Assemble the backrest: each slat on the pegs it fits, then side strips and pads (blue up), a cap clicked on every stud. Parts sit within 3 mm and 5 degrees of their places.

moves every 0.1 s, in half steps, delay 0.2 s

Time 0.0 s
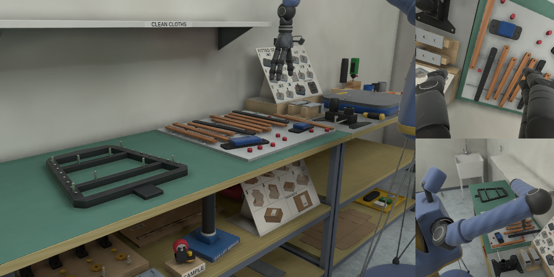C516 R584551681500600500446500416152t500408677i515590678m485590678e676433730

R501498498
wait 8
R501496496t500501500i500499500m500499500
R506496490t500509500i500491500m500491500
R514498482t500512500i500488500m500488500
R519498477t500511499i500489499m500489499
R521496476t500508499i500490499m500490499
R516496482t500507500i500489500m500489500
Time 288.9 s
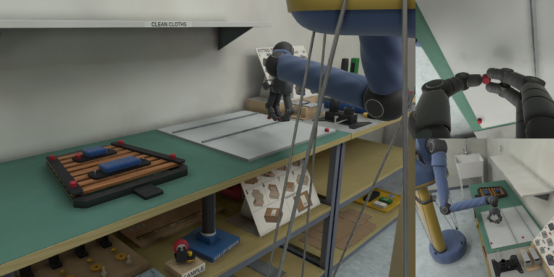C516 R569590618501600500463500593006t500484658i515513660m485513660e624548512

R403498457e472506513
R403498457e468506516
R402496459e465506519
R402494459e460506519
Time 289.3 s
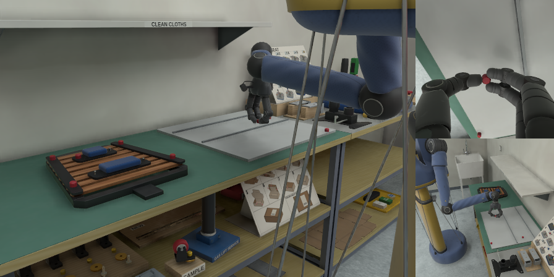C516 R547590609501600500463500593006t500484658i515512660m485513660e622548516

R405496458e457506517
R403496457e452506518
R402496459e448506518
R402496459e443506518
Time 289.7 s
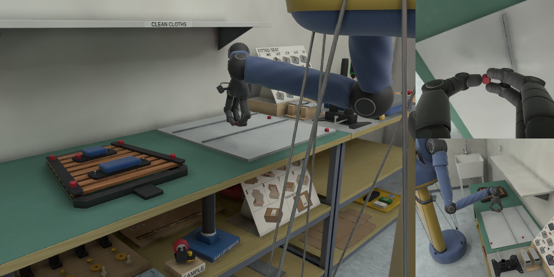C516 R526590600501600500463500593006t500484658i515512660m485513660e616548521

R403496457e441506514
R403494457e437506513
R403494457e433506511
R405496458e430506509
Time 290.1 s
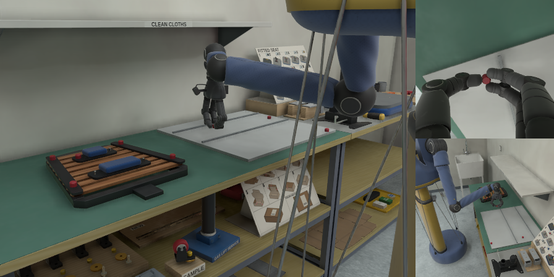C516 R505590591501600500463500593006t500484658i515512660m485513660e605548527

R405496458e427506506
R403496457e424504502
R403496457e421502499
R405494458e420502496
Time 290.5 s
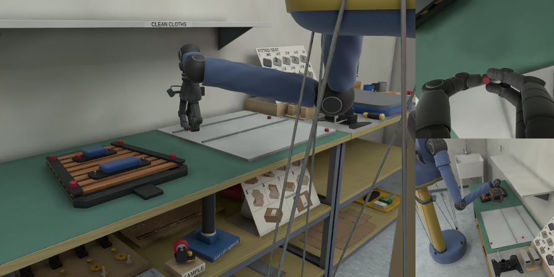C516 R483590582501600500463500593006t500484658i515512660m485513660e591549531

R405496458e420500492
R405496458e417498488
R406494456e416496486
R406494456e415496483
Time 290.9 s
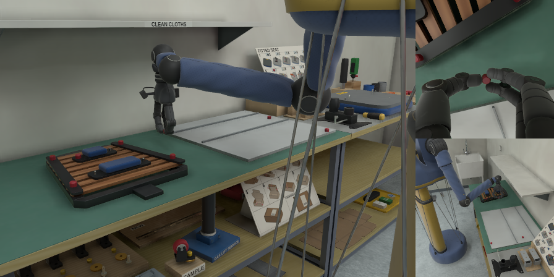C516 R462590573501600500463500593006t500484658i515512660m485513660e575548533

R407496457e415492479
R413496460e419492476
R420496463e424490474
R435500470e437492473
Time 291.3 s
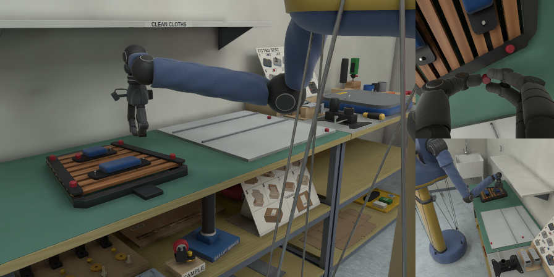C516 R441590564501600500463500593006t500484658i515512660m485513660e556547531

R450506475e449494472
R470510484
R483510490t500501501
hold
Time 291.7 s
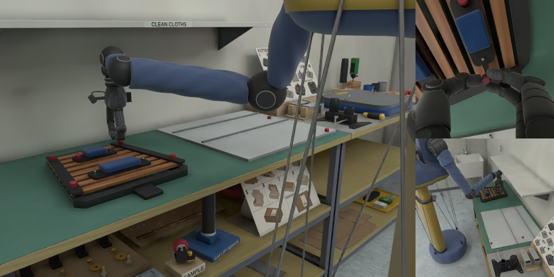C516 R425591558501600500463500593006t500484658i515512660m485513660e543545526

hold
R501498498t500502499
hold
hold
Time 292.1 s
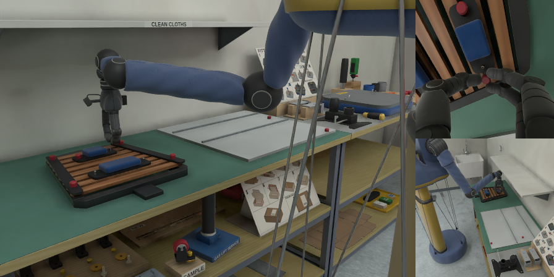C516 R423592557501600500463500593007t500483659i515512660m485513660e540545524

hold
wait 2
R503496497
hold
hold
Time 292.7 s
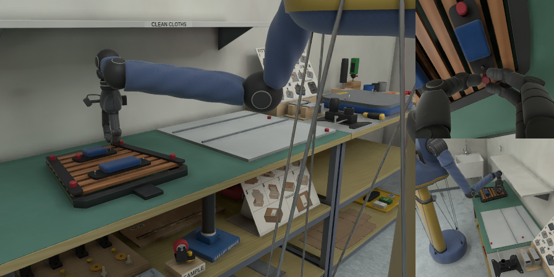C516 R423593557500600500463500593006t500483659i515512660m485513660e540545524

hold
R496500489
R489506482
R489510482
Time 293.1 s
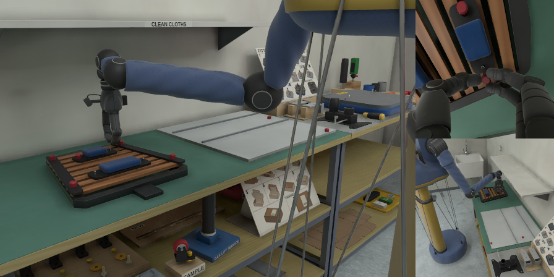C516 R423593557500600500463500593006t500483659i515512660m485513660e541545524

R491512485
R495510491
R500510496
R501510498
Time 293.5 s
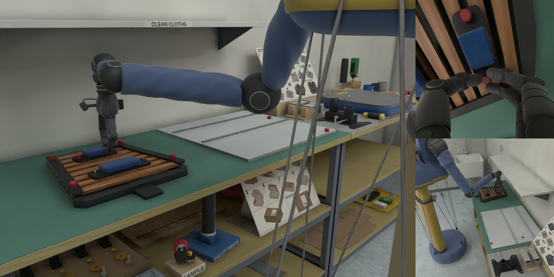C516 R421596553501600500463500593006t500483659i515512660m485513660e539545521

R503510499
R502506496
hold
Rt500502498i500499499
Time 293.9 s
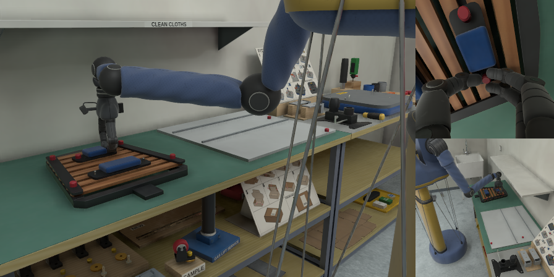C516 R420598553500600500463500593006t500484659i515512660m485512660e538545519

Ri500498499
Rt500503499
hold
R503496499t500502499i500498499
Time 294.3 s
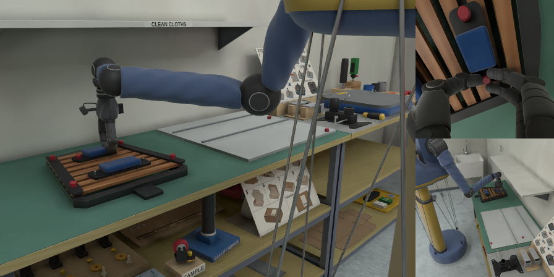C516 R420599553500600500463500593006t500484658i515513660m485512659e538546518

Rt500500499i500499500m500499500
Rt500499500i500501500m500501500
Rt500498500i500502500m500502500
Rt500497500i500503500m500504500
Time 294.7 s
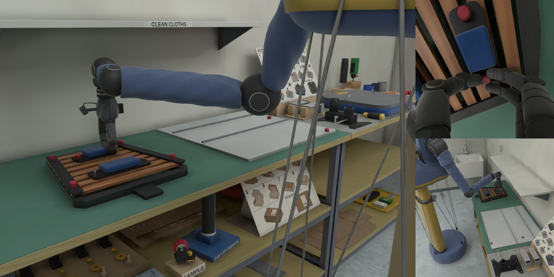C516 R420598553500600500463500593006t500484658i515513660m485512660e538546518

Rm500503500
Rt500499500
Ri500501500
R501494498
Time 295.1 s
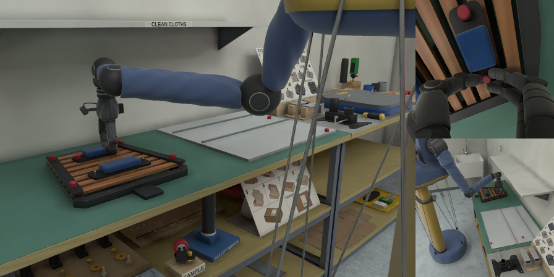C516 R421599553500600500463500593012t500481658i515516660m485516660e538546518

R501484498
R500472500i500500499
R497470507m500501500
R493476515i500501500
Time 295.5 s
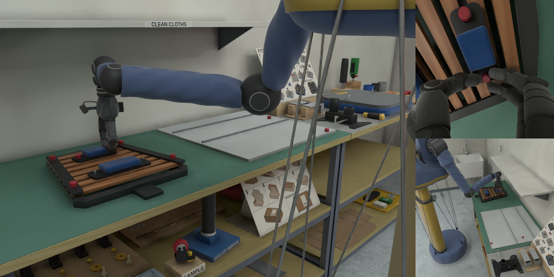C516 R421597554500600500463500593013t500481658i515517660m485516660e538545519

R493492515
R495510511m500501500
R498520504
R500520500
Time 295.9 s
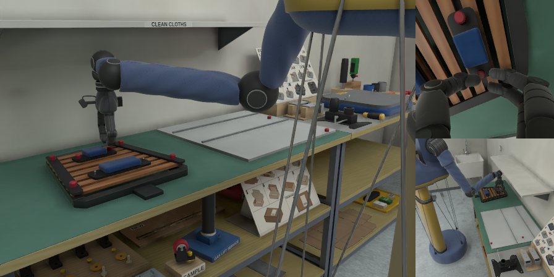C516 R419594557500600500463500593013t500481658i515517660m485517660e537544522

R503524499
R503530499t500497503
R503534499t500496506
R502538501t500495508
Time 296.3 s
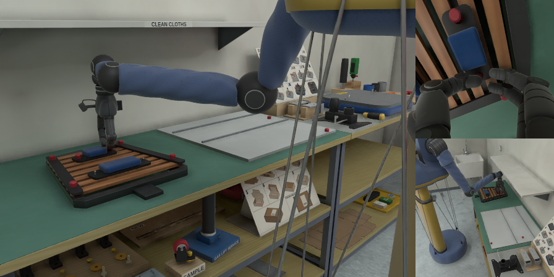C516 R419597557500600499463501593010t500484653i515517660m485517660e535544519

Rt500494511
Rt500493513
R504536502t500492514
Rt500491515
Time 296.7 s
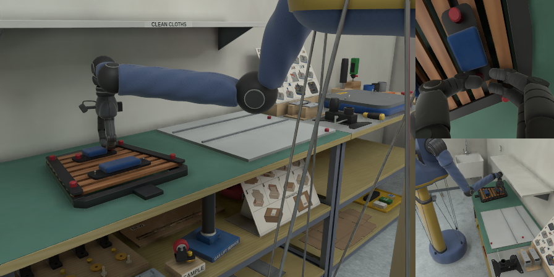C516 R419598557500600499463501593010t500485651i515517660m485517660e534544517

Rt500490516
Rt500489517
R502538501t500488517
Rt500486517
R502540501t500484516i500502500m500502500
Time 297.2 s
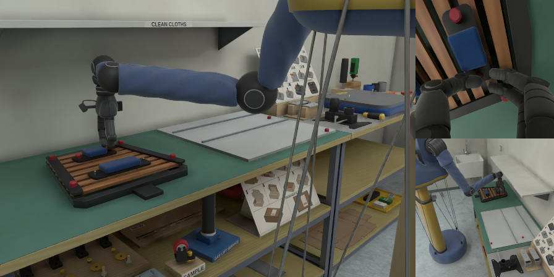C516 R419597557500600498463501593010t500485653i515517660m485517660e534544517

R503528499t500483515
R504512500t500483515
R505490498t500482514
R513470495
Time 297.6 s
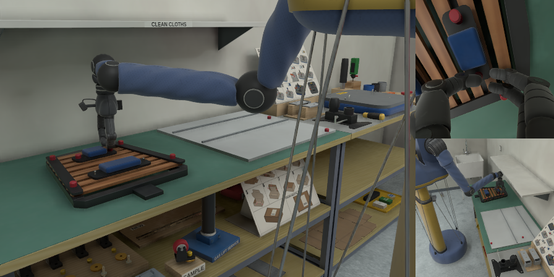C516 R419596557500600498463502593013t500483657i515518660m485519660e534544518

R539466502504496502500t500485508
R568470516502494501500t500494501e560508532
R588480529500492500500t500509492e573510529
R596492535500490500500t500513489e578514518
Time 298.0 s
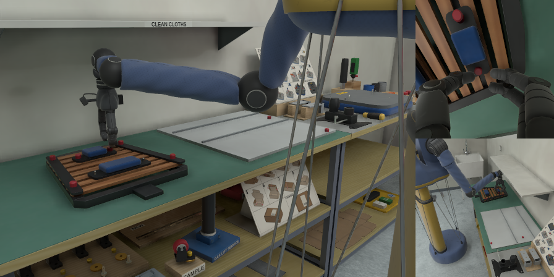C516 R421591559500600500462500592030t500467670i515519660m485519660e539545524

R598500536500490500500e582514509
R598500536500490500500
R598498536501490498500
R600498537501490498500
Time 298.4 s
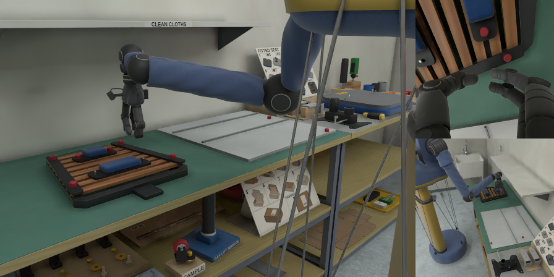C516 R442589566499600500456500590020t500477660i515519660m485519660e557548529

R598498536501490498500
R599500534501490498500
R598498536501490498500e569502494
R598498536501490498500e565502493
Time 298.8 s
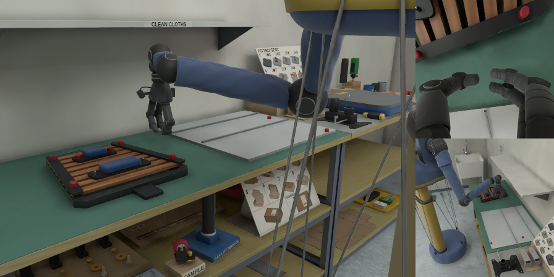C516 R463589575499600500449499586018t500478659i515519660m485519660e576550528

R598498536501490498500e562502489
R598500536501490498500e560502484
R598498536501490498500e555500481
R599498534501490498500e552500478
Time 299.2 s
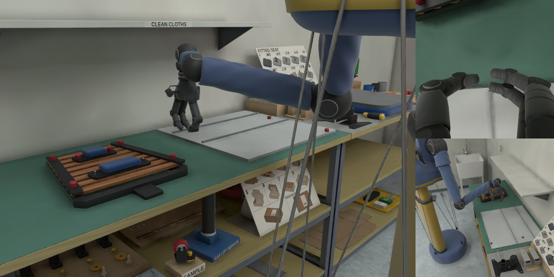C516 R485589583499600500442499582018t500478659i515519660m485519660e592551525

R596498535501490498500
R596500535501492498500
R596498535501492498500
R598498536501490498500
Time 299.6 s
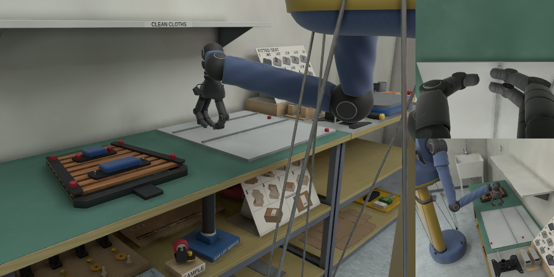C516 R507589592499600500436499577018t500478659i515519660m485519660e604551519

R598500536501490498500e532498479
R598500536501490498500
R596498535501490498500
R597498534501490498500
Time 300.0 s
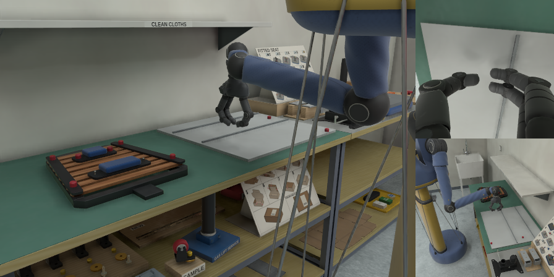C516 R528589600499600500431500572018t500478659i515519660m485519660e612551512

R598498536502490496500
R596498535502490496500
R596498535501490498500e506500492
R597498538501490498500e503500497
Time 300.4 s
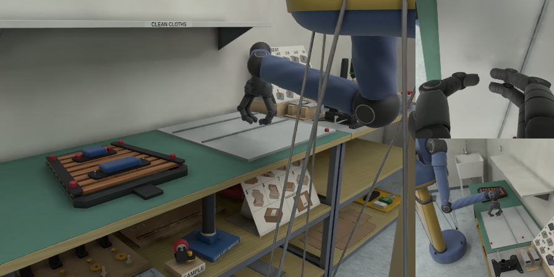C516 R550589609499600499425500566018t500478659i515519660m485519660e615551506

R597498538501490498500
R596498535501490498500
R596498535501490498500e498498508
R595498537501490498500e498498514
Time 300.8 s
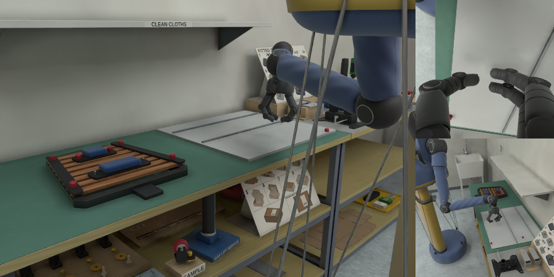C516 R572589617499600499420500560018t500478659i515519660m485519660e616552504

R595498537501492498500e496498518
R596498535501492498500e494498522
R596498535501490498500e495496526
R595498537501490498500e495496531
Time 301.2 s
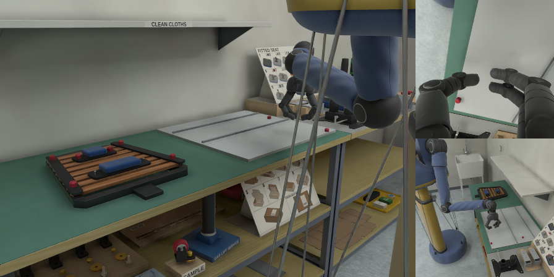C516 R593589626499600499416500554018t500478659i515519660m485519660e615552506

R589500537501490498500e493496534
R580506532501492498500e494496532
R562516524501494498500e490496526
R543522516501496498500
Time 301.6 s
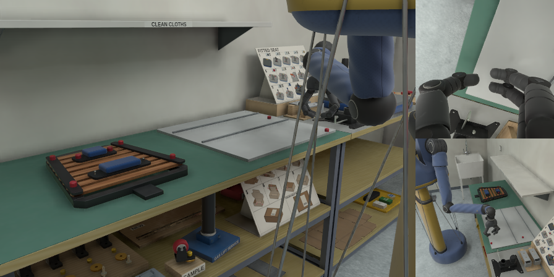C516 R614589634499600499412499547018t500478659i515519660m485519660e613551511

R523522508
R509520504502498496500
R500510500
hold
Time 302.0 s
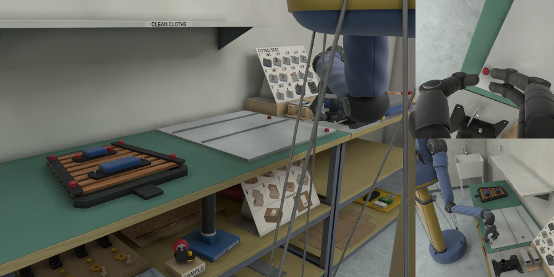C516 R625594638499600499410499544018t500478659i515519660m485519660e611551515

hold
R501498498
hold
hold
